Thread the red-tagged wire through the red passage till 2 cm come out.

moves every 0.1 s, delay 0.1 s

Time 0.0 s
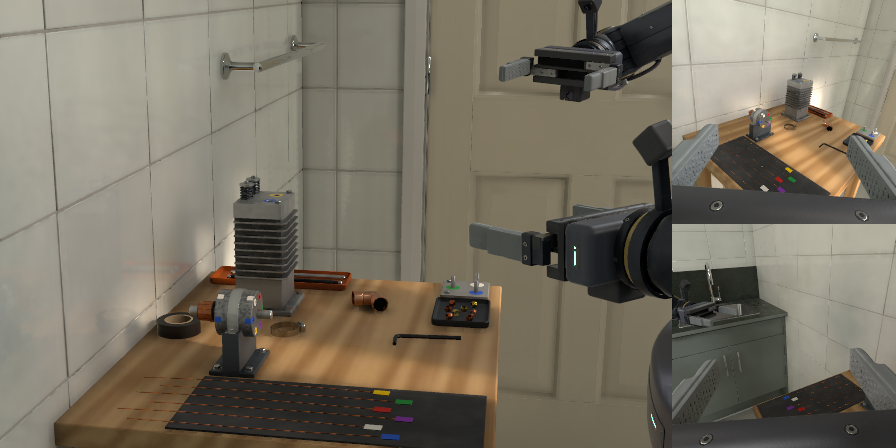C515 R568532577440507420420496559110e660492584 L542554465449507586586498551110e611489445

hold
L498501502
L495503505499499499491
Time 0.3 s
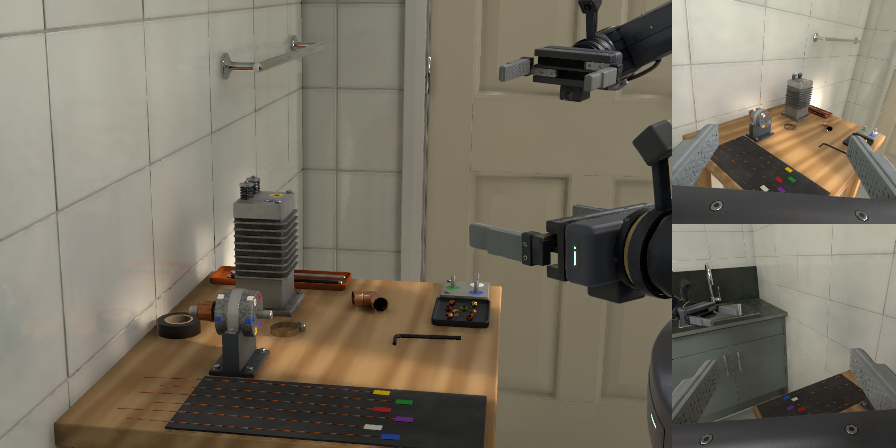C515 R568532577440507420420496559110e660492584 L541554465449507586586498551103e611489445

L488506510497497496500
R501499500 L481510515496495494491
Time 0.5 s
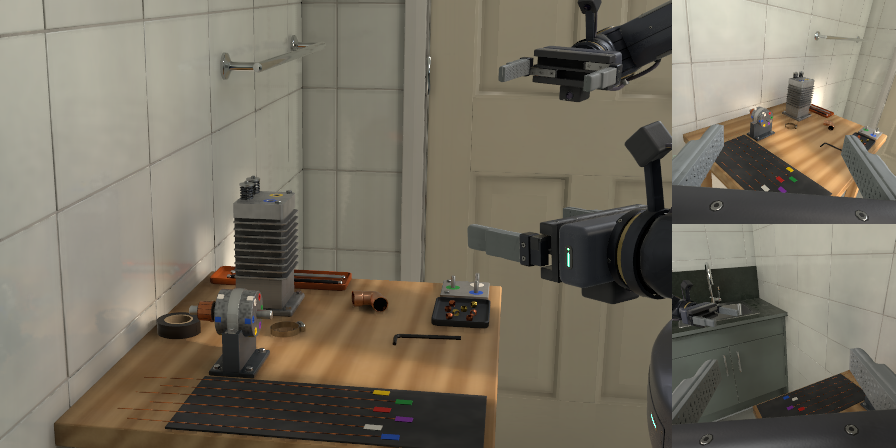C515 R568532577440507420420496559110e660492584 L539555467448510585585497553101e611489445

L473514522495493492500
L467518526493491490489
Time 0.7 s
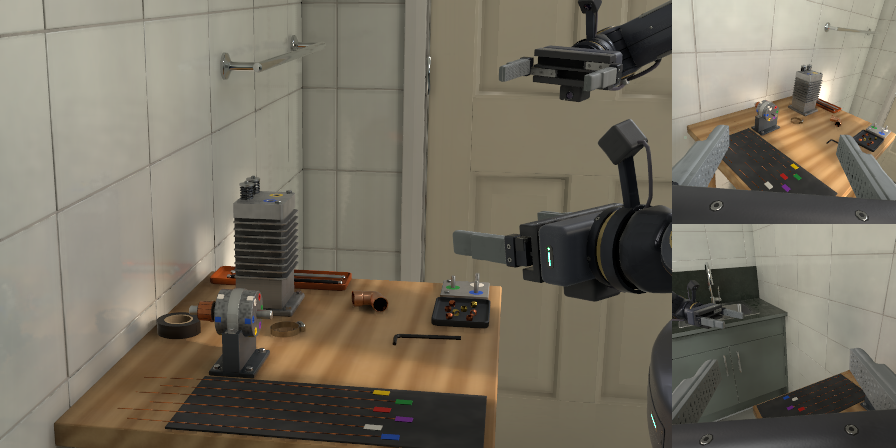C515 R568532577440507420420496559110e660492584 L534558471445515582582494557092e612489445

L463520530492489489500
L461521530492488489491
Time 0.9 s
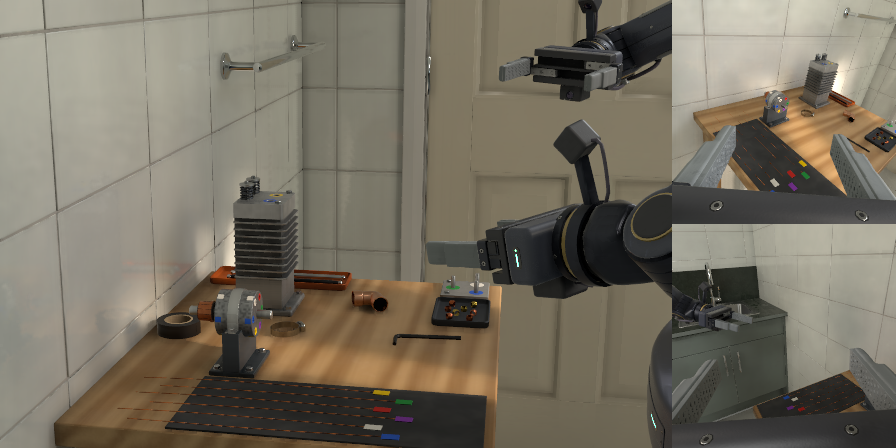C515 R568532577440507420420496559110e660492584 L526562478441524577577491563081e612489444

L461522530491488488500
L462522529491489488490
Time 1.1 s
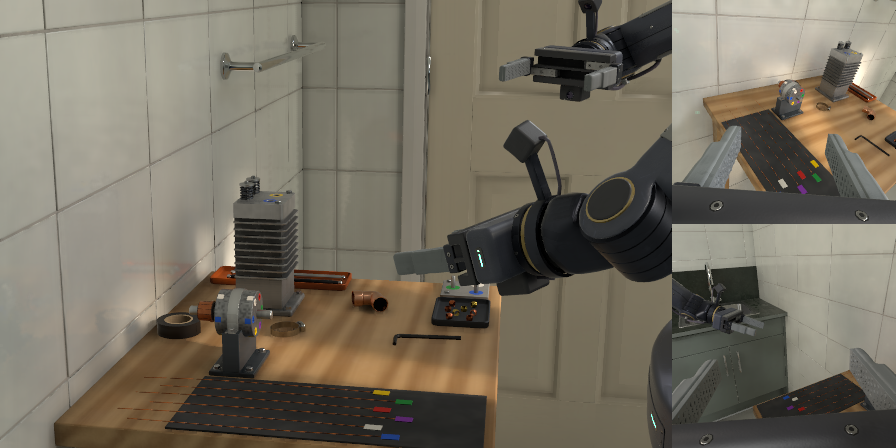C515 R568532577440507420420496559110e660492584 L518567484437534570571489569072e608490442

L463521529492489488500
L462521530492488488490
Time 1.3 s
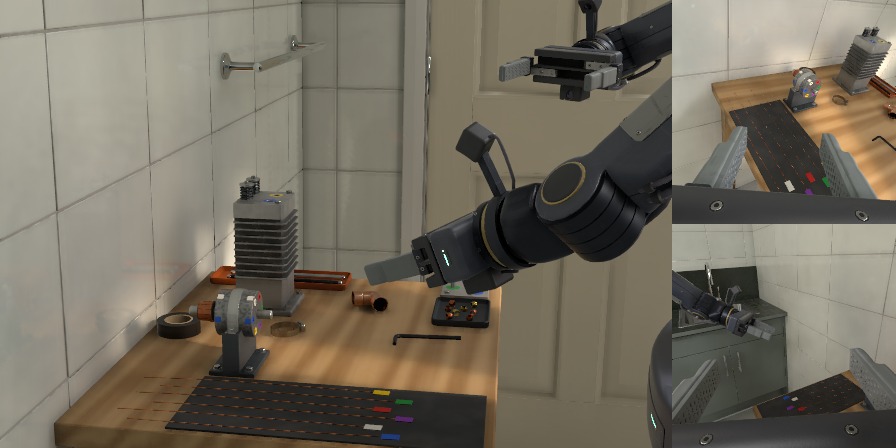C515 R568532577440507420420496559110e660492584 L508572492435546561563487577055e602491440

L463520530491488488500
L463520529491489488490
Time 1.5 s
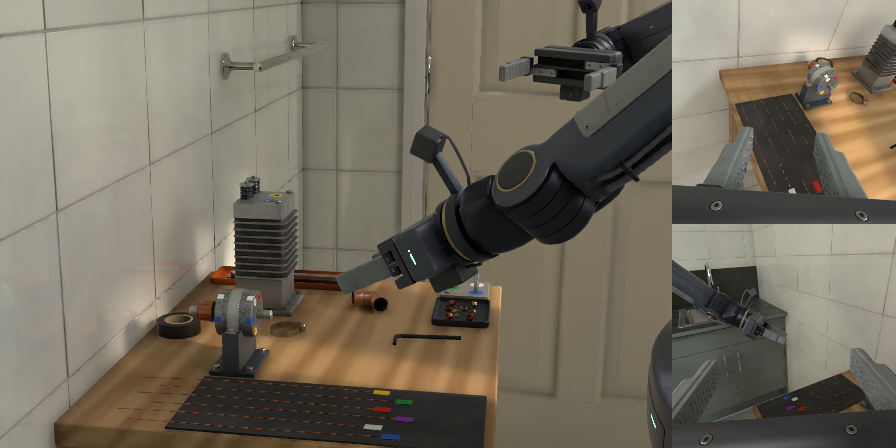C515 R568532577440507420420496559110e660492584 L502576497435553554557487581052e593493439

L464520529492489488500e451510514
L464521530492489488490e449511523
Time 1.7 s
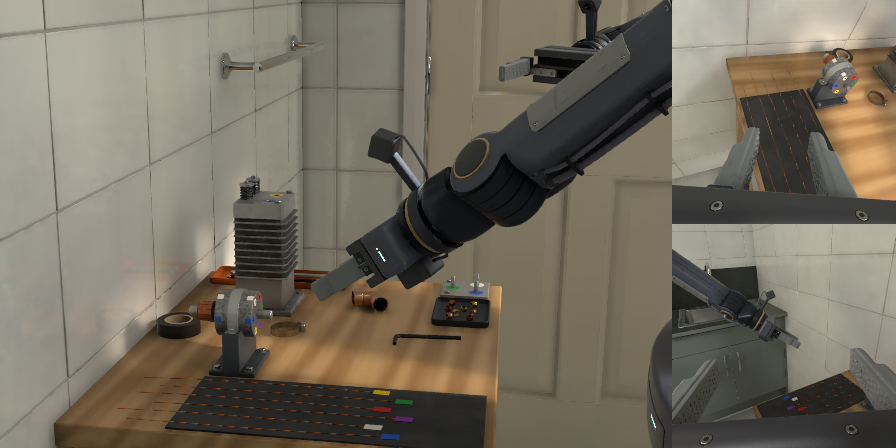C515 R568532577440507420420496559110e660492584 L493581504436563544548488587035e582495442

L464519530491489488500
L463519529491489488490
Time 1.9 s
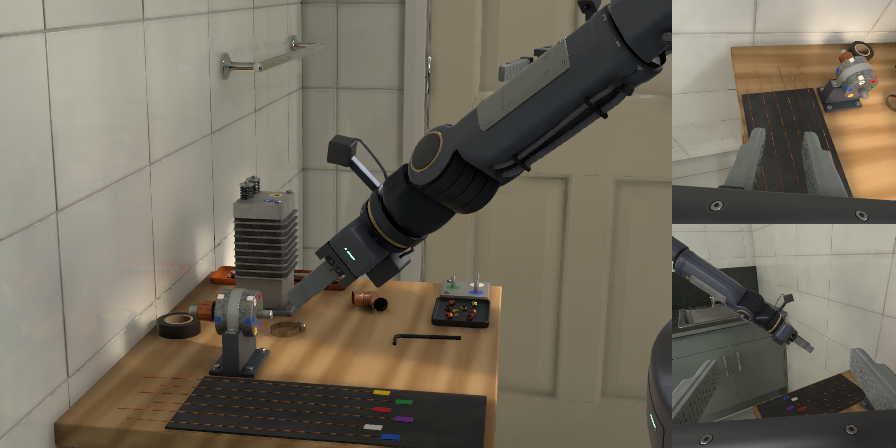C515 R568532577440507420420496559110e660492584 L487585509438570537542489590031e572498447

L463520529492489488500
L464520529492489489491
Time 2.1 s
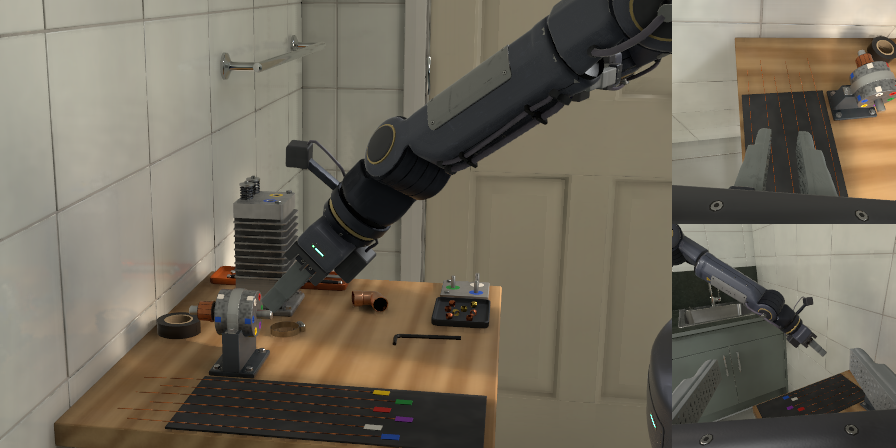C515 R568532577440507420420496559110e660492584 L479589515443577528534491594021e561503453

L465520530492489489500
L465521529492490489497
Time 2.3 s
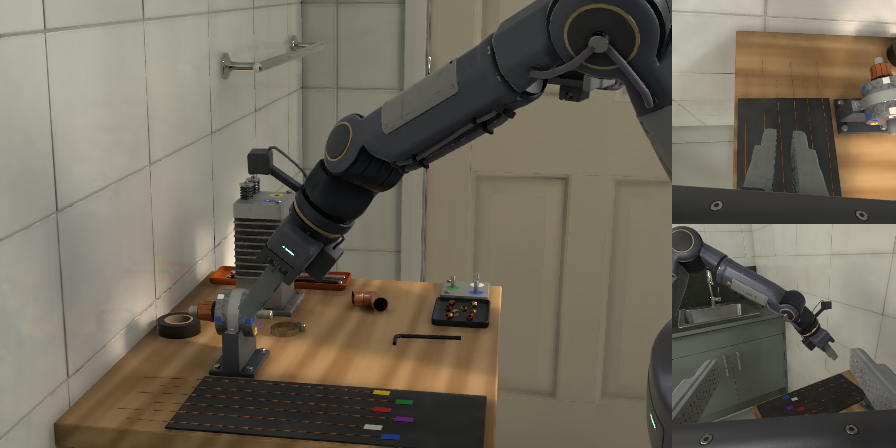C515 R568532577440507420420496560110e660492584 L472593522447583519526494596012e552509461

L468524524493492491500
L471529519495494492500
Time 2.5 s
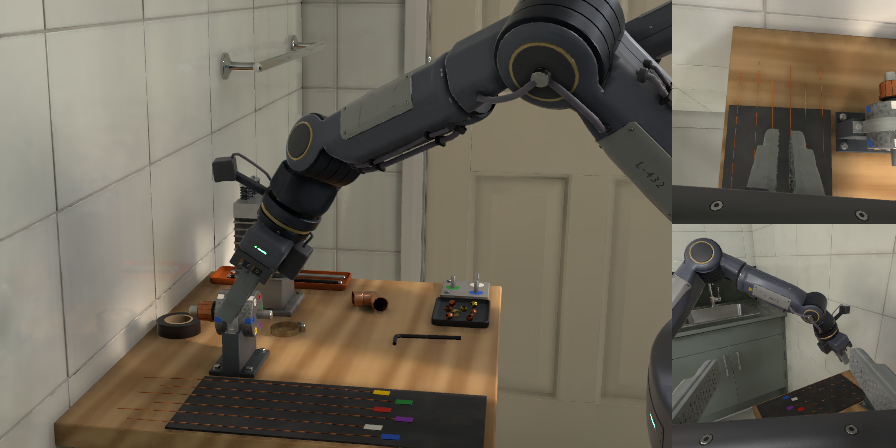C515 R568532577440507420420496560110e660492584 L465598527453588512520498598009e544517469

L475532513497496494500
L478534507498497495500
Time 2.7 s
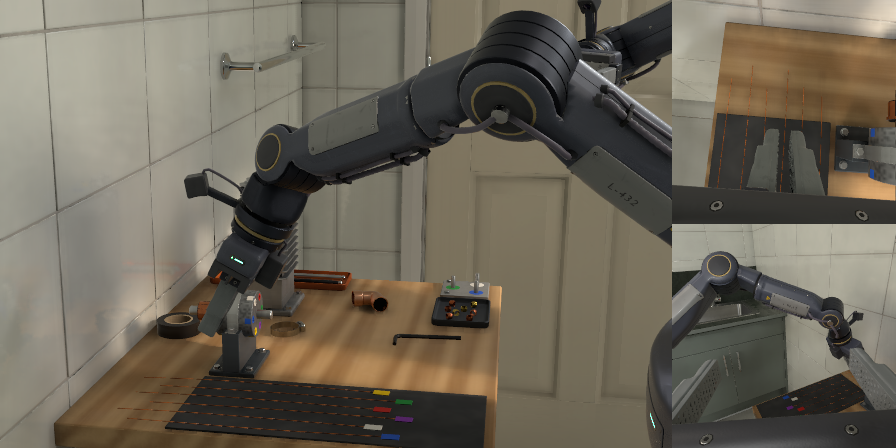C515 R568532577440507420420496559110e660492584 L459605530458590508517499599009e538526475

L482532504499499497500
L484530502499500497500
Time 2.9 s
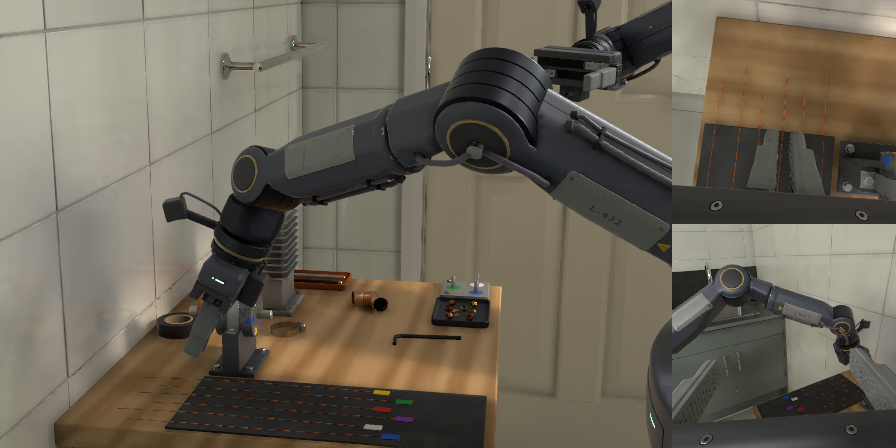C515 R568532577440507420420496559110e660492584 L455614532461592506516500599009e535533478

L487526501
L491518500500500499500
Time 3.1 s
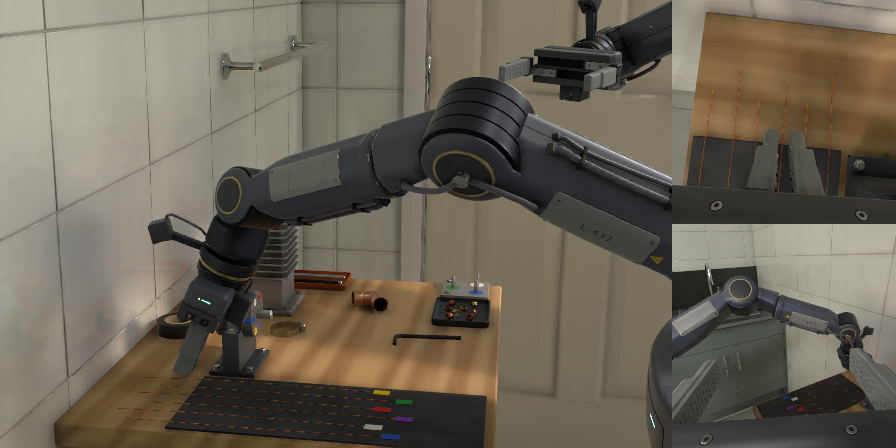C515 R568532577440507420420496559110e660492584 L452618532462592506516500599009e532539481

L496509500
hold
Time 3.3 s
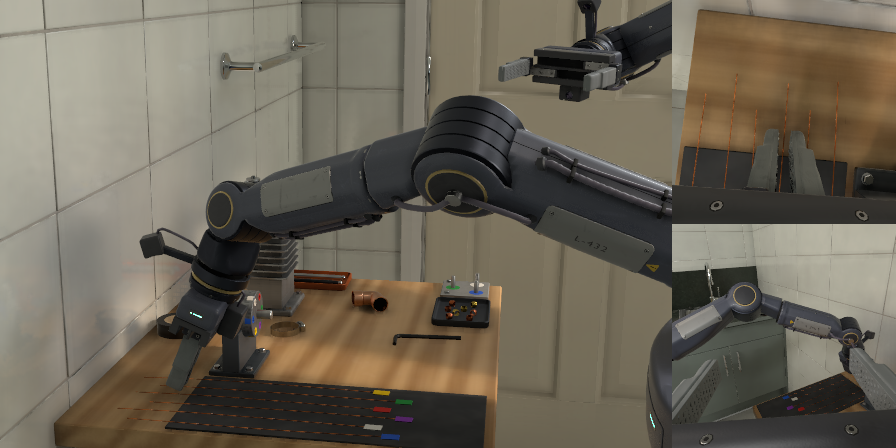C515 R568532577440507420420496559110e660492584 L451621532463593506515500599009e531542481

hold
hold
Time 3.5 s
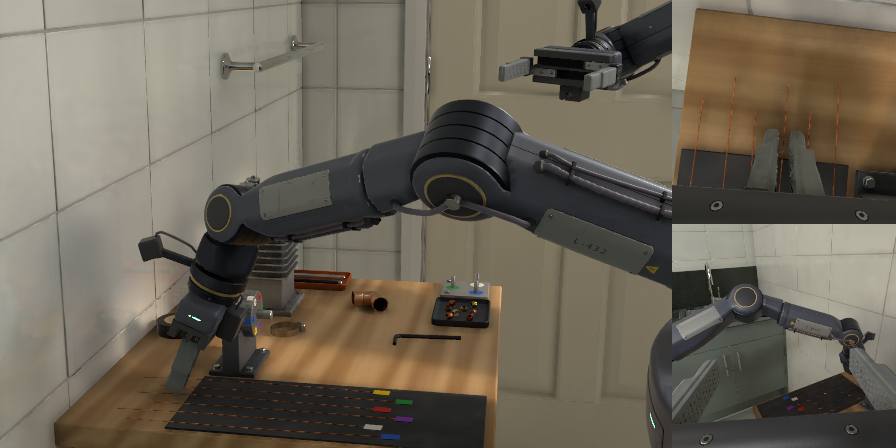C515 R568532577440507420420496559110e660492584 L451621532462593506516500599009e531542481

hold
hold
L501498499
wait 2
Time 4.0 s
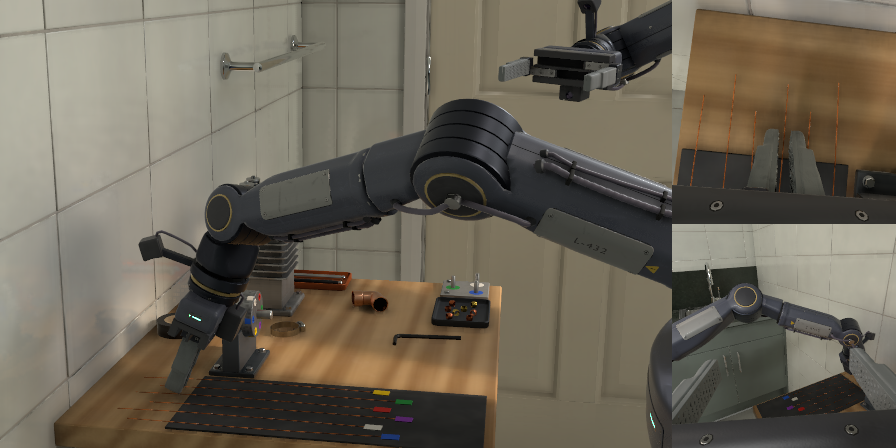C515 R568532577440507420420496559110e660492584 L451620532462592506516500599009e531541481

hold
L500500499
L499501499
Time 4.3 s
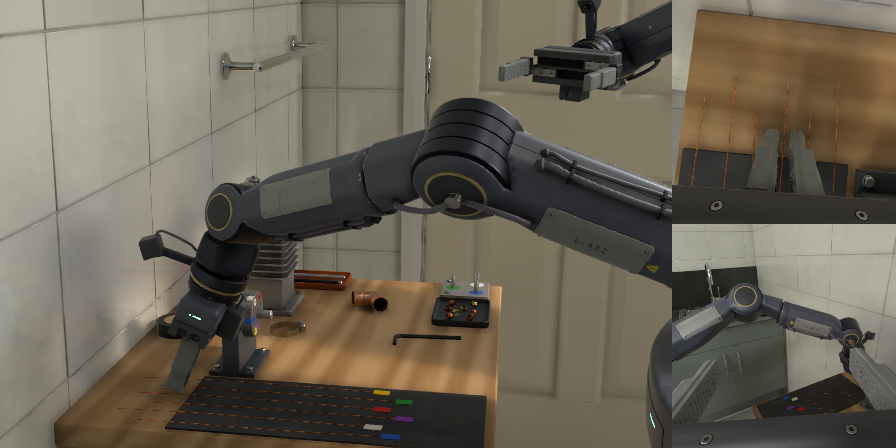C515 R568532577440507420420496559110e660492584 L451620532462592506516500599009e531542481

L498503500
L499504500
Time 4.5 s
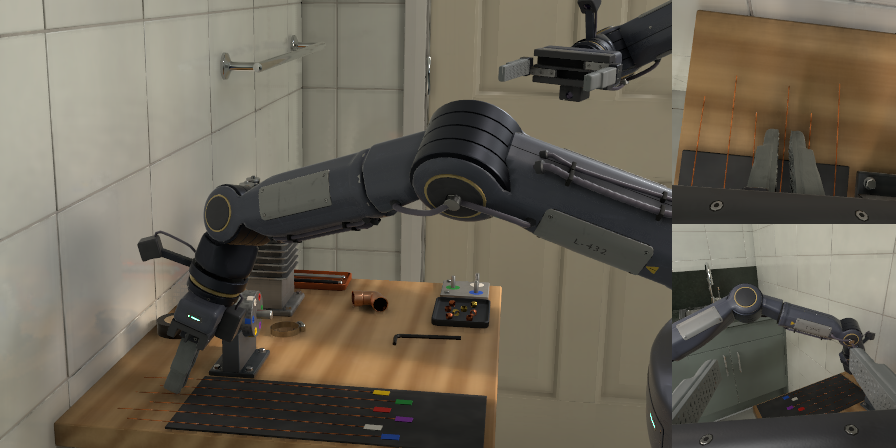C515 R568532577440507420420496559110e660492584 L451621532463593506516500599009e531543482

L500503500
L501502499
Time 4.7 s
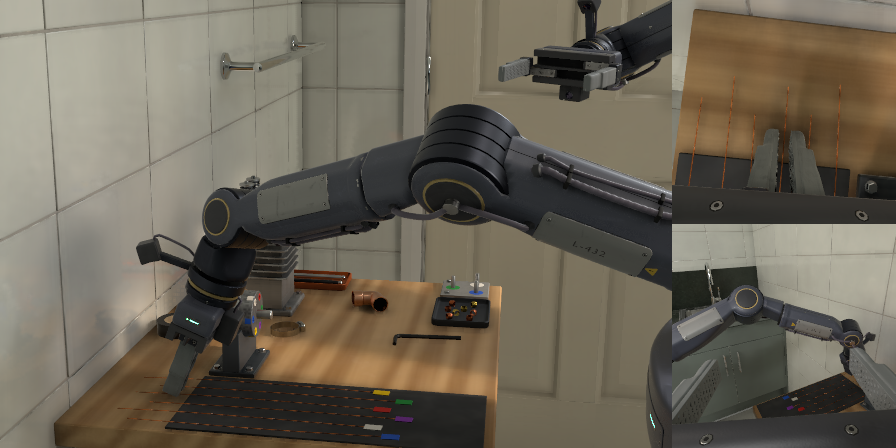C515 R568532577440507420420496559110e660492584 L451622532463593506516500599009e531543482

L501502499
L501502499
